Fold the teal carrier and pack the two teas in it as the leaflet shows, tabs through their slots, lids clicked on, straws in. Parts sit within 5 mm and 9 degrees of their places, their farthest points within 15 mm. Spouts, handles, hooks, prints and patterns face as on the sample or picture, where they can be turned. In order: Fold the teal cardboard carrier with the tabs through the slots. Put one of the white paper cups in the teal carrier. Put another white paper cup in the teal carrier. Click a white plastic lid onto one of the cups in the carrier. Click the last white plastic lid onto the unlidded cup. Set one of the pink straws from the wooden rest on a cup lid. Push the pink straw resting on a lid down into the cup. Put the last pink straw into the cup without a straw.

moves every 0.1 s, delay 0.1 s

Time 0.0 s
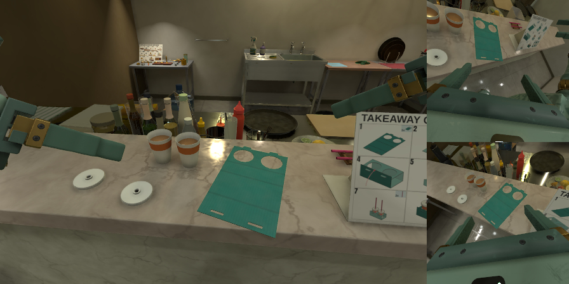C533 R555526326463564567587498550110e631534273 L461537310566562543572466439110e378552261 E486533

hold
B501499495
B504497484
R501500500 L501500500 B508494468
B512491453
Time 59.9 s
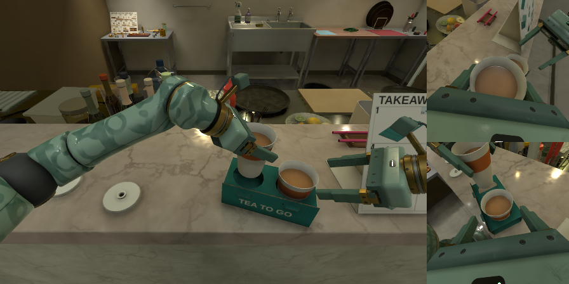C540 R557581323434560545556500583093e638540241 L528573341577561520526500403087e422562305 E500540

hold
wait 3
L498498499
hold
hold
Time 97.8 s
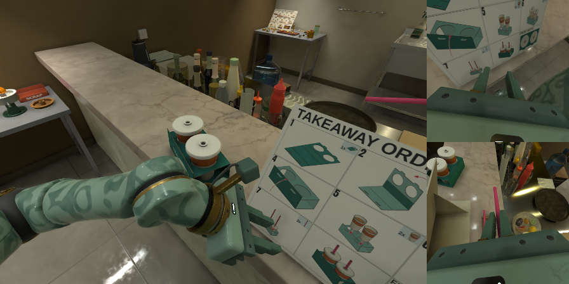C540 R604541342460568562561469573011e638536243 L525586294577564504505500400036e416576298 E500540

R478458501504491483500
R475465502504490483500
R473469503504489484500
R470475504503489485500
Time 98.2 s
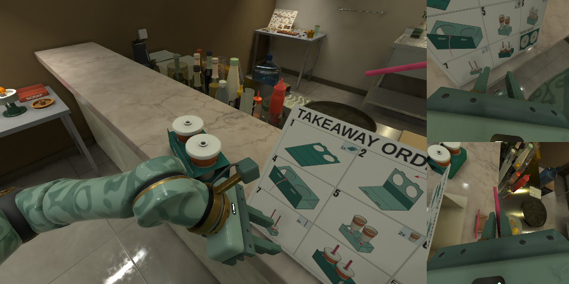C540 R595523342470573562540451577011e634527255 L525586294577564504505500400036e416576298 E500540

R468480505503489485500
R466485505503488485500
R465489505503487486500
R464493505502487486500
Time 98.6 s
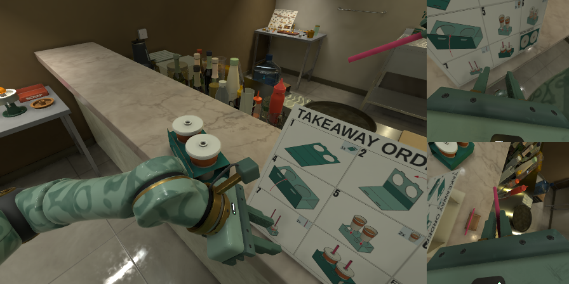C540 R582514344477576561514441579011e628519266 L525586294577564504505500400036e416576298 E500540

R463495506501487486500
R462499506501486486500
R460503506501486487500
R459506506500486487500
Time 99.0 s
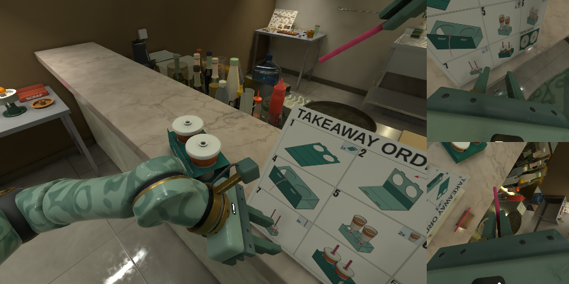C540 R566512347482579558485439578011e620511275 L525586294577564504505500400036e416576298 E500540

R459508507499486487500
R458511507499486486500
R458513507499487486500
R457516507498487486500
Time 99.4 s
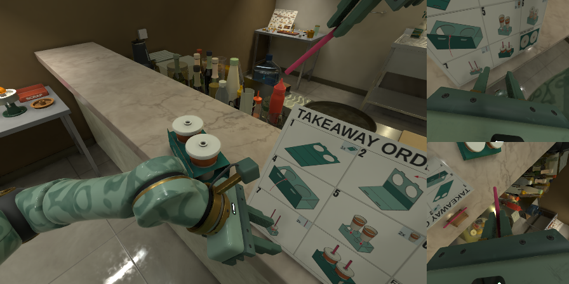C540 R547516350487583554457446573011e608505284 L525586294577564504505500400036e416576298 E500540

R456519508498487487500
R456522508497487487500
R456524508497487486500
R456525508497487486500
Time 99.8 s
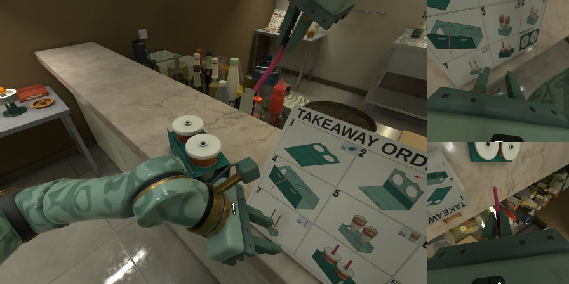C540 R529525353494587549434460564011e592501293 L525586294577564504505500400036e416576298 E500540

R455527508496488486500
R456530508496489486500
R457531509496489486500
R460531508496490487500
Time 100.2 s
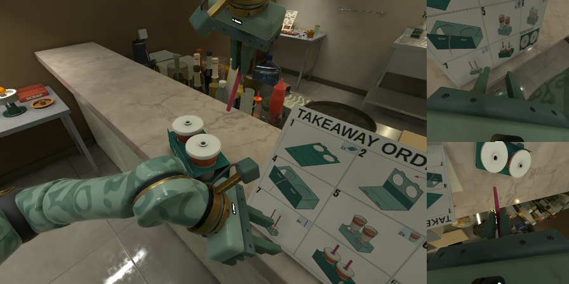C540 R509537357505590544417480552011e570500300 L525586294577564504505500400036e416576298 E500540

R464531507496491489500
R473526505498494492500
R483519503499496495500
R492510502
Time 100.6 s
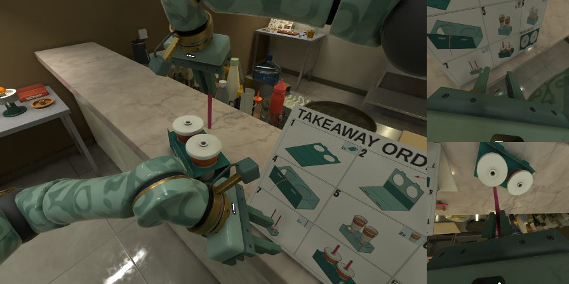C540 R494551360516590540409498541011e549505302 L525586294577564504505500400036e416575298 E500540

hold
R500501500500500500500
R500500499
hold
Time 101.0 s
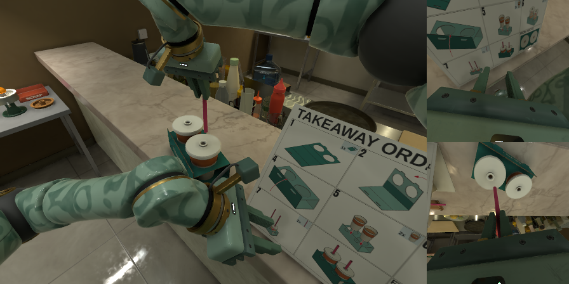C540 R492553360517590540408500539011e546507303 L525586294577564504505500400036e416576298 E500540

hold
hold
R499500495
R498500490
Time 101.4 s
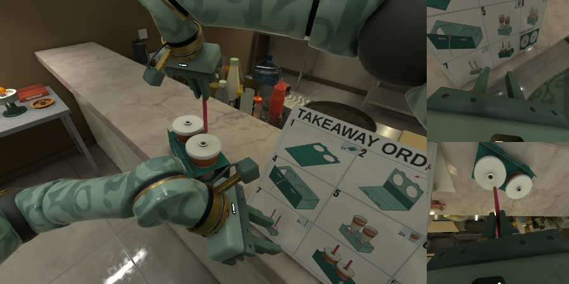C540 R492553360517590539408500539011e546507303 L525586294577564504505500400036e416576298 E500540

R497500487
R498501488
R498504490
R498507493
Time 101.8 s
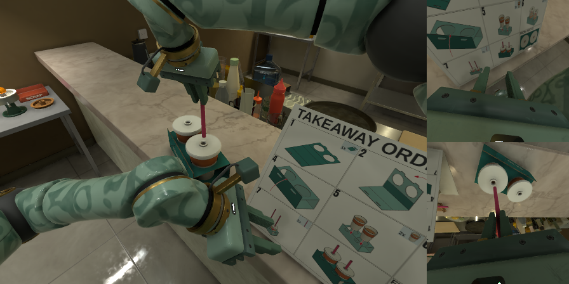C540 R491554355517590540408500539011e547506302 L525586294577564504505500400036e416576298 E500540

R499508496
R500506498
R500505499
R500505499
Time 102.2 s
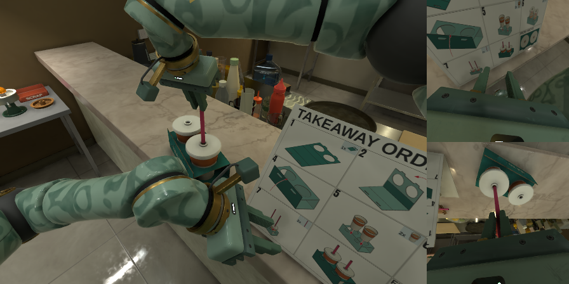C540 R490557354517590540408500539011e548507303 L525586294577564504505500400036e416576298 E500540

R500506499
R500507500
R500508500
R500509500
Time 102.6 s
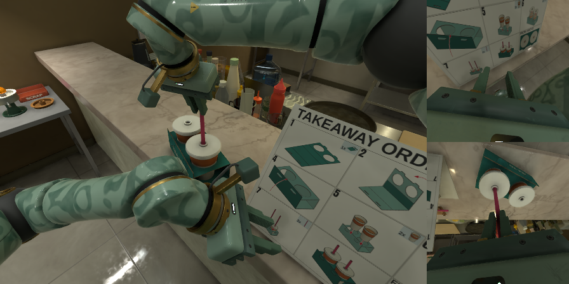C540 R490560354517590539408500539011e548508304 L525586294577564504505500400036e416576298 E500540

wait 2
R500500499
hold
R500501500
R500509500e501509504
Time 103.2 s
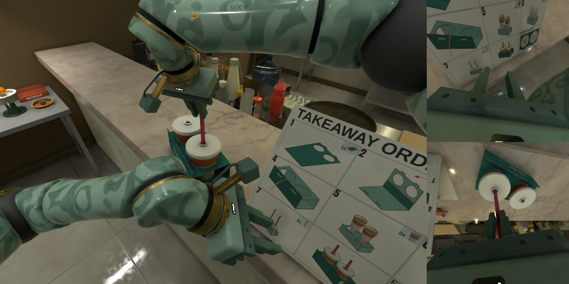C540 R490562353517590540408500539010e548509304 L525586294577564504505500400036e416576298 E500540

R500518500
R501524500
R501524500
R500522500
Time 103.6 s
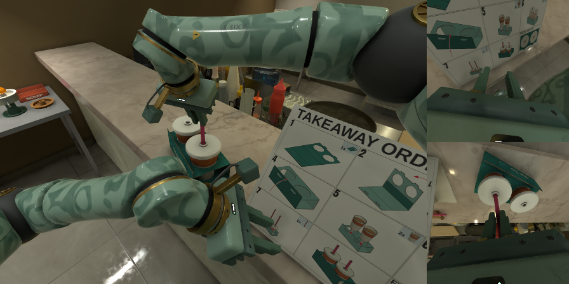C540 R490569354517590539408500539011e549514306 L525586294577564504505500400036e416576298 E500540

R500518499
R500510499
R500503500
hold
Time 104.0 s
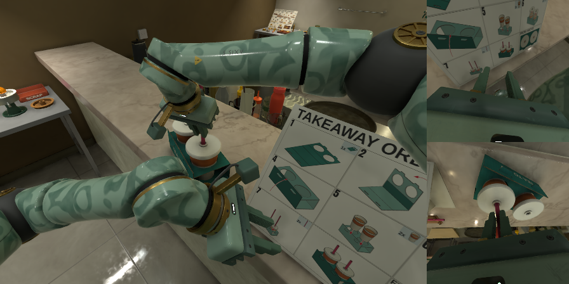C540 R490576353517590539408500539010e549518307 L525586294577564504505500400036e416576298 E500540

hold
R500502500500500500540
R500504500500500500540
R500505500500500500540
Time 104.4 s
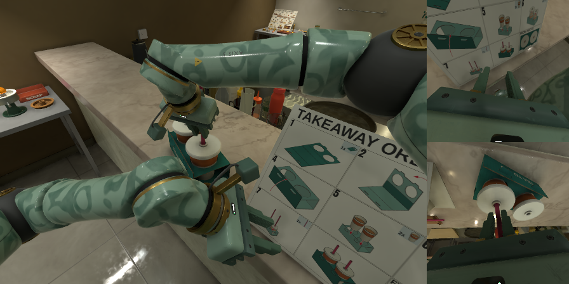C540 R490577354517590539408500539031e549518307 L525586294577564504505500400036e416576298 E500540

R500505499500500500540
R500505499500500500540
R501505500500500500524
R500505500
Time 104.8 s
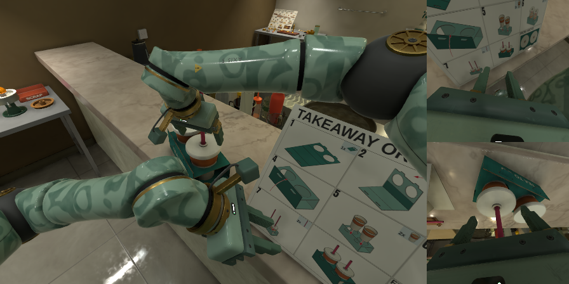C540 R490579354517590539408500539109e549520308 L525586294577564504505500400036e416576298 E500540

R500506500
R500509499
R500512499
R500513500
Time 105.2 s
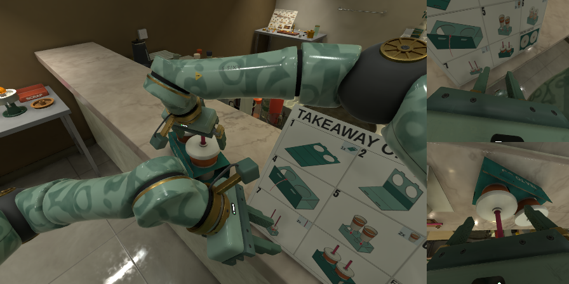C540 R490583354517590539408500540110e549522308 L525586294577564504505500400036e416576298 E500540

R500511500
R500509499
R500506499
hold
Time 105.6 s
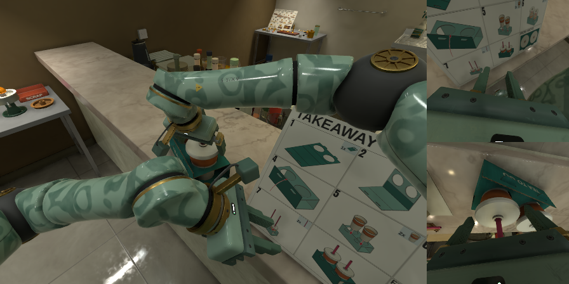C540 R490587354517591539408500540110e549524309 L525586294577564504505500400036e416576297 E500540

hold
hold
R500488498
R499476497
R498469495499500500500
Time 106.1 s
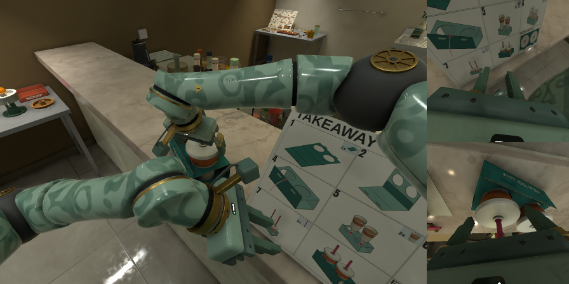C540 R490586353517591539408500539110e549524308 L525586294577564504505500400036e416576297 E500540

R498468494497500501500
R498467494496500502500e501485496
R499467495496500502500e500486496
R499467495494500503500
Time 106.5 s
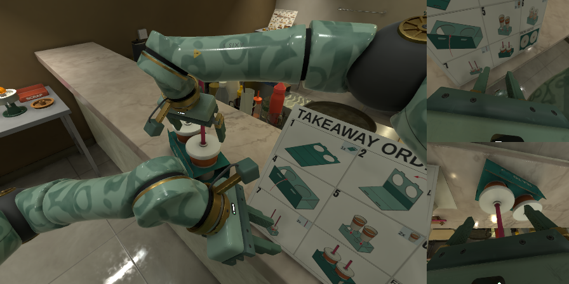C540 R489572351515592536408500539110e549516307 L525586294577564504505500400036e416576298 E500540

R500468496493500504500
R502477499492500504500
R503488502491500504500
R503501504493500503500
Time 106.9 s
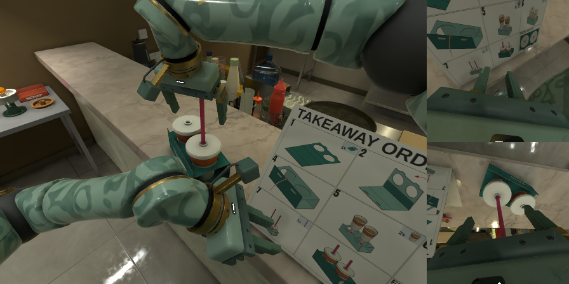C540 R489560350511596527408499539110e550510305 L525585294577564504505500400036e416576298 E500540

R503510505496500502500
R502509503
R501504500499501500500
hold
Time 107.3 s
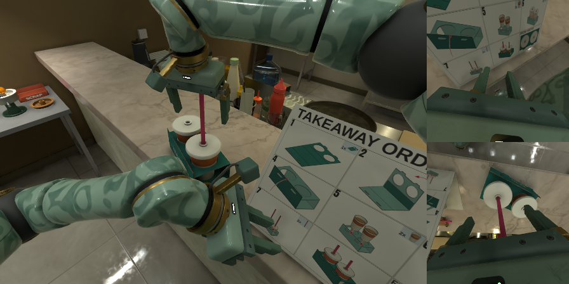C540 R490562352508598519408499539110e550512305 L525585294577564504505500400036e416575297 E500540

hold
hold
R497502500
R495504500
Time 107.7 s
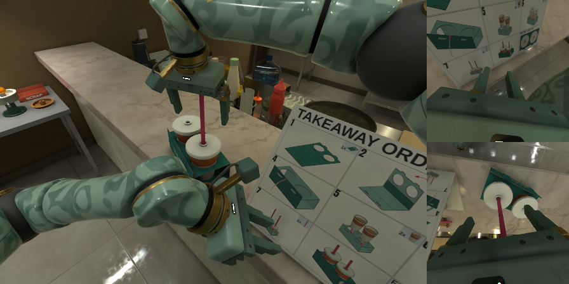C540 R490562352508598519408500540110e549513305 L525585294577564504505500400036e416575298 E500540

R497506499
R499506499
R500506500
R500507500
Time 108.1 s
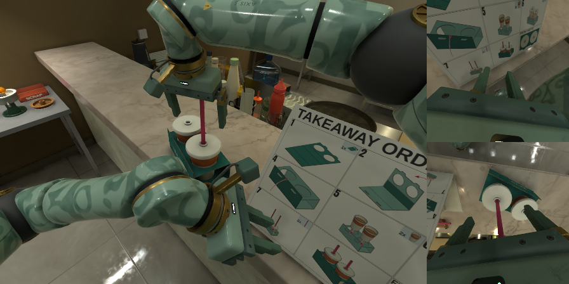C540 R489565352508598519408500540110e548514306 L525585294577564504505500400036e416575298 E500540

R500511499
R500516499
R500519498
R500519499
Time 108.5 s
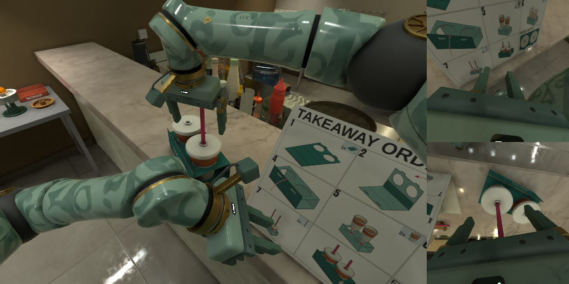C540 R489570352508598519408500540110e549516307 L525585294577564504505500400036e416576298 E500540

R501518499
R501517499
R500511499
R500505499
